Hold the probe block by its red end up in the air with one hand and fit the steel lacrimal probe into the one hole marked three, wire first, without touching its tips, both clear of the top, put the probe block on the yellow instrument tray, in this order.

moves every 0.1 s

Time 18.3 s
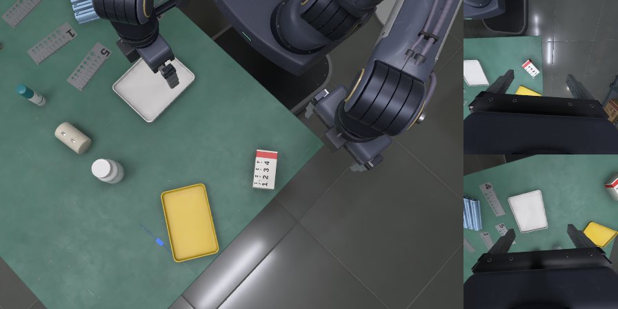C581 R465688321500600500563500422110e479623398 L548669278500600500563500423110e584618347

R500499501500500500472 L500499502500500500460
R503500500500502499500 L500499500500501501460
R508501499500506497500 L500499498499502503460
R515502496501512495500 L500500496499503505500
R521502493502517493500 L500500494499505508460
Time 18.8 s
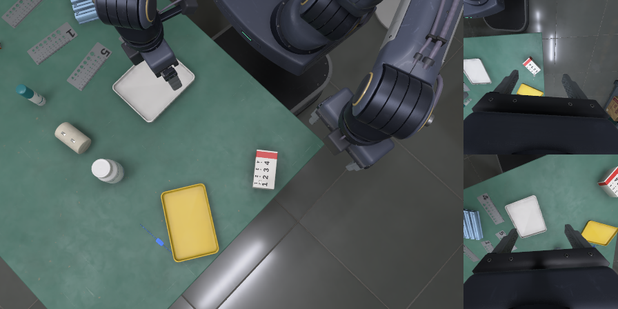C581 R470689319505600501552498415091e480624396 L548669276494600500560503420084e584618347

R525503490502520491500 L500500491498506510460
R527504489502521490500 L500500490497507511460
R528504490502522489500 L500500490497508512461
R529503489501523489500 L501499489498508513500
R528503488501523489500 L500499489498508513500
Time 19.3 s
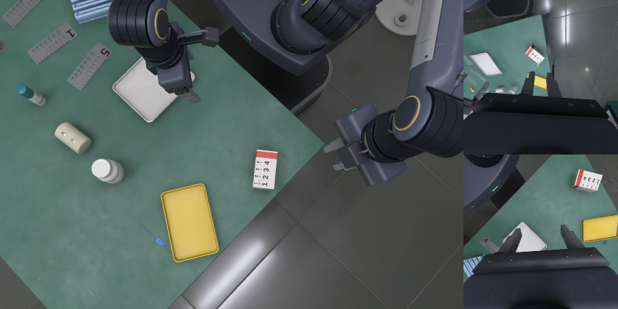C581 R485691312525597498512495401082e482626391 L548670269472596498546512412024e583618347

R528503488502523489500 L500500490497508512500
R528503488502522490500 L500500490497508512500
R528504488501523490500 L500499489498508513500
R526503488498522490500 L500499490499508512500
R526502487496522491500 L500499490498508512500
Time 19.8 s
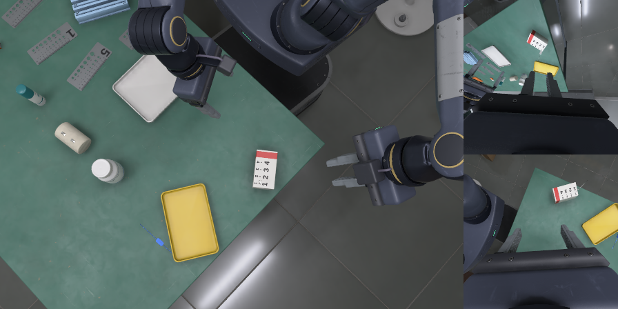C581 R500693305540590485468498405082e485626390 L548670263450587501528517406024e580617342

R524502487495521492500 L500499491498508513500
R524502487493520493500 L500499490498508513500
R523503487493521493500 L501499489497508513500
R522503488493520493500 L501498490497508512500
R521504488492520493500 L501498490498508512500
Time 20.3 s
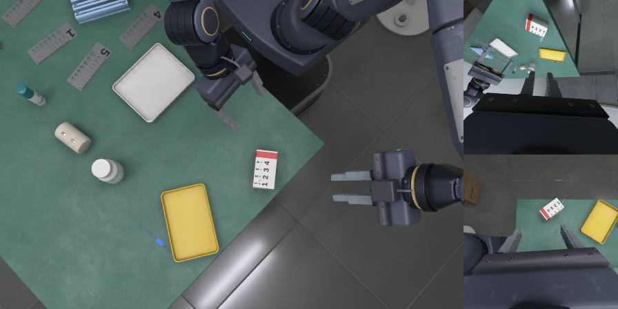C581 R513695297541581459434495425082e490623395 L548669256432573507509517402024e574619331

R518505489493520494500 L501499491498507513500
R518508489493521494500 L501499490498508513500
R516509489492520494500 L501498491498508512500
R515512490492520495500 L500498491498508513500
R513514492492520495500 L501498491498508513500
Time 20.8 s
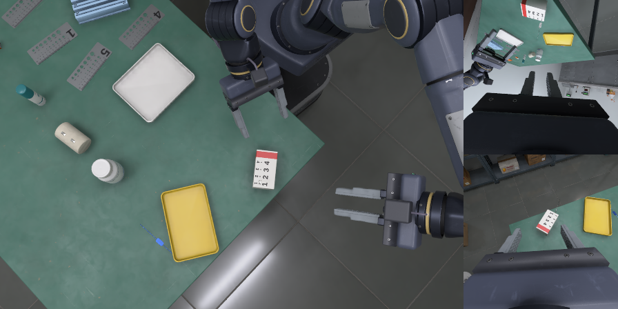C581 R522701290529570434410496456082e498622398 L549669250418554516490513401024e570625316

R511516493492519496500 L501499491498508512500e504517474
R507516494493517497500 L500499492498507511500e515516481
R506518496493516497500 L501498492498507511500e526517485
R504520497492516497500 L502498493498506510500e531519487
R501523497493517498500 L502498493499506510500e532522488
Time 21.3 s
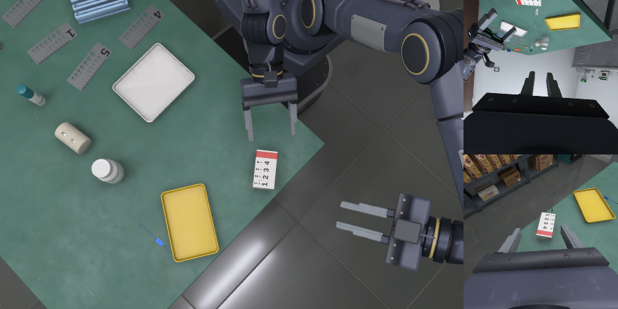C581 R525712287509559419401499488082e505625393 L550669245411538526475506403024e580634305

R499524499493516499500 L501497493499506510500e531524487
R499525500493515499500 L502497494498506510500e528525488
R498522500494512499500 L501497496498505508500e521522491
R499515501496508500500 L500498498499503505500e514516493
R499507501498505500500 L500498500
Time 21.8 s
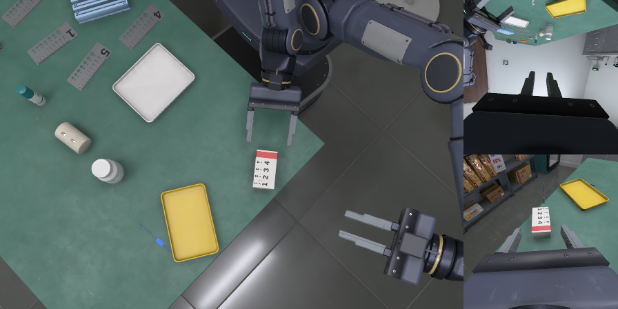C581 R525723286491551414401500510082e512632384 L550668242409526533466500406024e593645300

hold
hold
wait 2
R500499502
L500498503
R500498502
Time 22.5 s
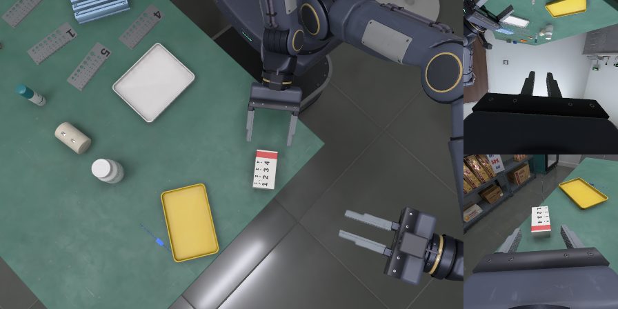C581 R525723287491550414401500511082e513633384 L550668242409526533466500406024e593645300

R500498502 L500498503
hold
hold
R499507496
R499514490499500500500
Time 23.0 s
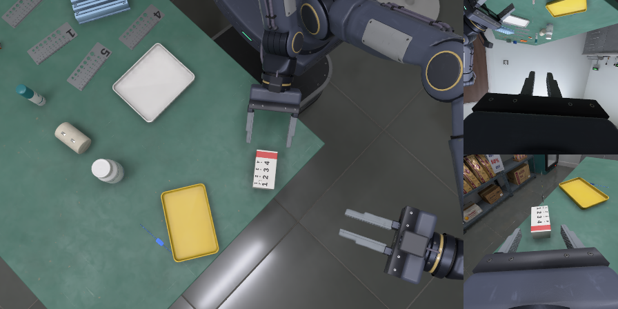C581 R525725285491550414401500511082e513633383 L550668242409526533466500406024e593645301

R499520486
R498522485
R498519487
R499512492
R500505497 L500499502
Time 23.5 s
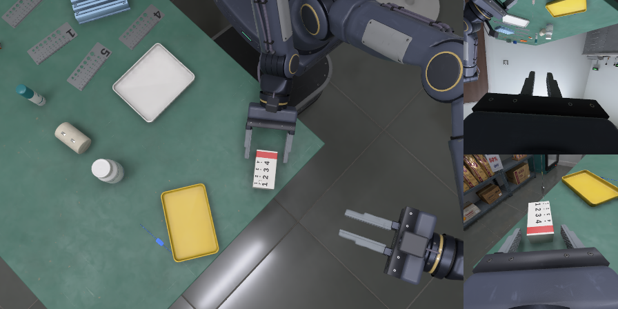C581 R524735278491550414401500511082e512642373 L550668242409526533466500406024e593645301

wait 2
R500499502500500500460
R500499502500500500460
R500499501500500500460
hold
R500499501500500500460
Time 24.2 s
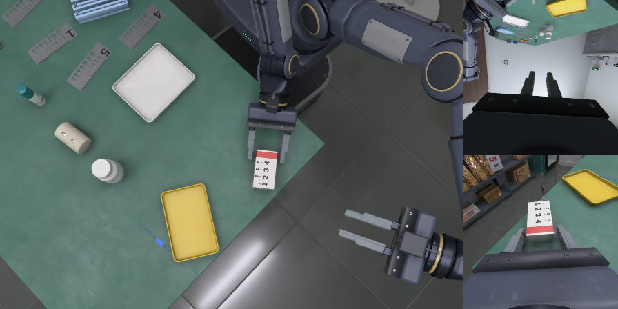C581 R524735278491550414401500511059e512643373 L550668242409526533466500406024e593645301

R500499502500500500460
R500499502499500500490
R500499501499500500490
R500499501500500500490
hold
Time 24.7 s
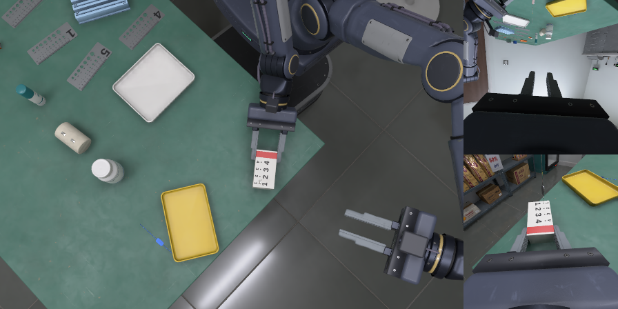C581 R524735278491550414401500511049e512643373 L550668242409526533466500406024e593645301

hold
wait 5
R500491501 L495500504
R500481501 L488502506
R498468501499497500500 L481504509
R495461502499494500500 L477506511
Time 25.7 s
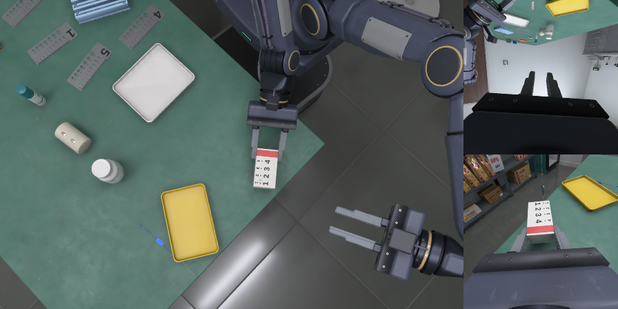C581 R524727278492550414400500509049e510638377 L545669244409526533466500406024e592642302

R490458501499490500500 L471507513
R487460500499486500500 L466508514
R481465500500483500500 L464509515
R478470500500482500500 L465510515
R473474500499482500500 L464510515
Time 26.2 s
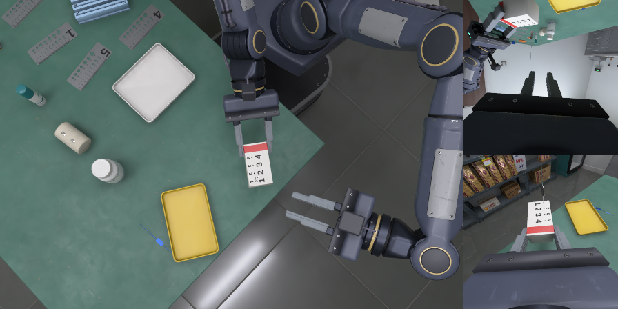C581 R516708278515551415402500482049e485629385 L527675250409526533466500406024e587636306

R469479500499482500500 L463509515
R465484500499482500500 L464509515
R463487500499482500500 L465509515
R462490500499482499500 L465509515
R461491500499482499500 L466509515
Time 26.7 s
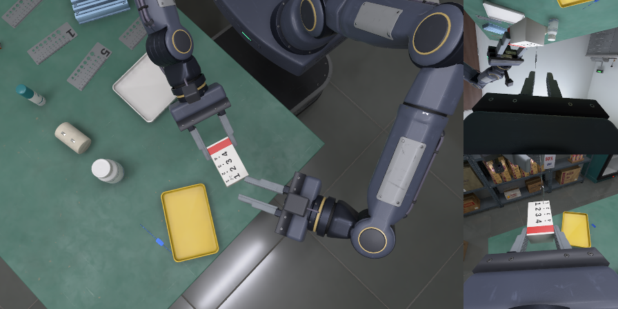C581 R496700277543551425413500450049e449641391 L507680258409526533466500406024e583634307

R464492501499484499500 L471508513
R468493501499486499500e473530499 L476506511
R476494501499489499500 L483504508
R483496501499493500500 L488502506
R493497502499497500500 L495501504
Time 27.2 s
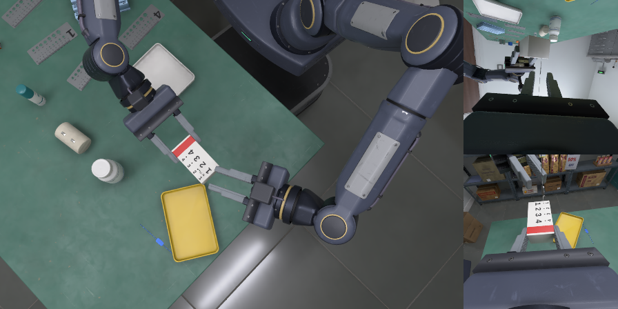C581 R480698277560550437428500431049e437654391 L494684262409526533466500406024e581634306

hold
hold
hold
hold
hold
R500498501 L495500503
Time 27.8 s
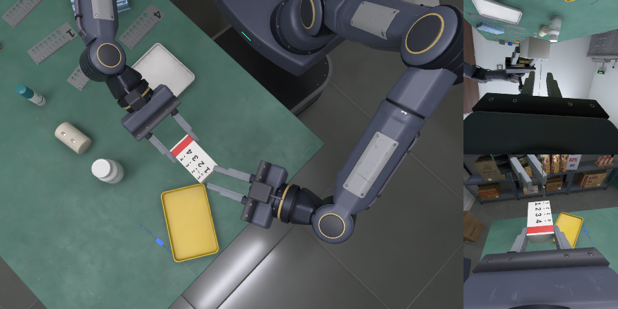C581 R480698277560550438428500431049e437654391 L494684262409526533466500406024e581634306

L491502505
L488503506
L488503506499500501500
L489503506
L491502505
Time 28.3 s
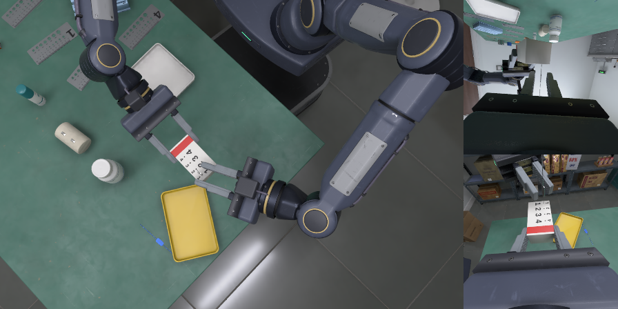C581 R480698277560550438428500431049e437654391 L488686265409525533466499406024e580635304

L495500504
hold
hold
L500499502500500500476
hold
hold
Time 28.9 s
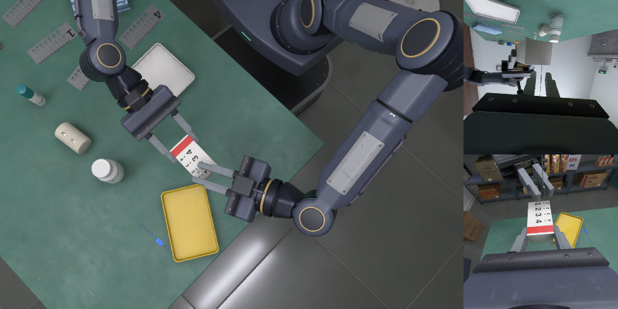C581 R480698277560550438428500431049e437654391 L487686265409525533466499406011e579635304

hold
hold
hold
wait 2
L501494501
L501489501
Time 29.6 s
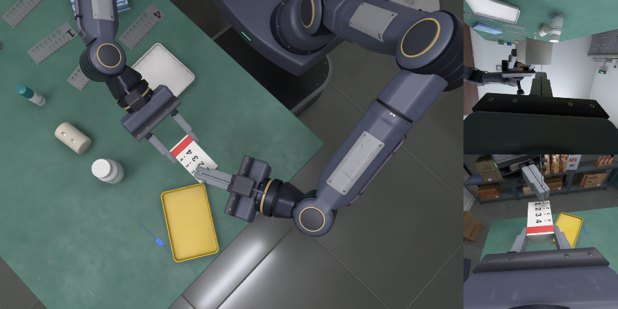C581 R480698277560550438428500431049e437654391 L487686265409525533466500406000e579635304

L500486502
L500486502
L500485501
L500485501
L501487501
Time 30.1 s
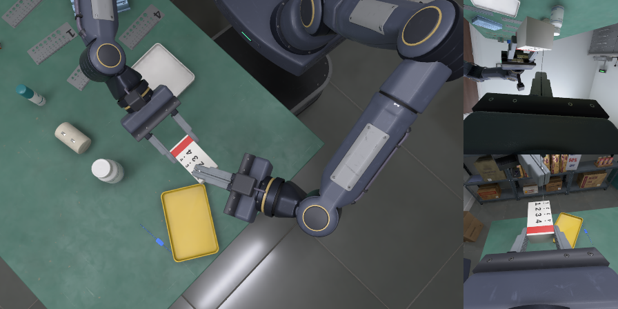C581 R480698277560550438428500431049e437654391 L487678265409525533466500406000e579632307

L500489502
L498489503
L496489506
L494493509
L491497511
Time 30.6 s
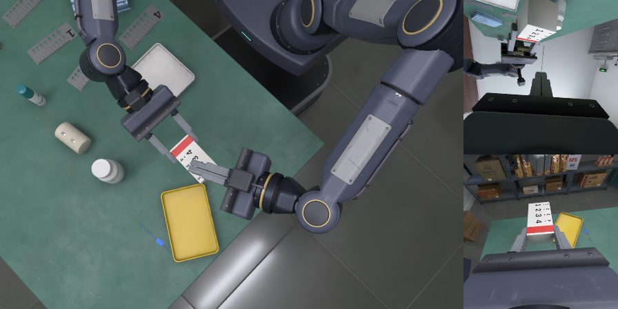C581 R480698277560550438428500431049e437654391 L485673267409526533466499406000e578630310

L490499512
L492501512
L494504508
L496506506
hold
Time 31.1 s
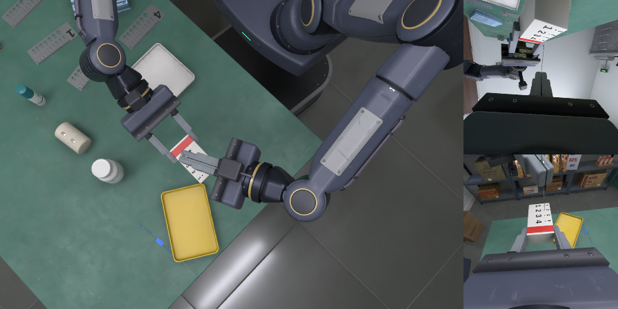C581 R480698277560550438428500431049e437654391 L481675271409525533466499406000e578630310

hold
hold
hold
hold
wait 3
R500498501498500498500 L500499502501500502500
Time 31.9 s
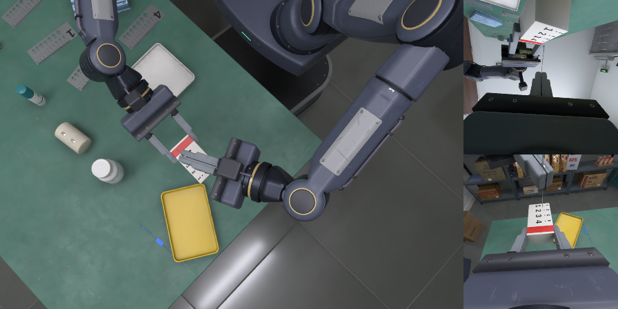C581 R480697277560550438428500431049e437654391 L481676271409525533466499406000e578630310

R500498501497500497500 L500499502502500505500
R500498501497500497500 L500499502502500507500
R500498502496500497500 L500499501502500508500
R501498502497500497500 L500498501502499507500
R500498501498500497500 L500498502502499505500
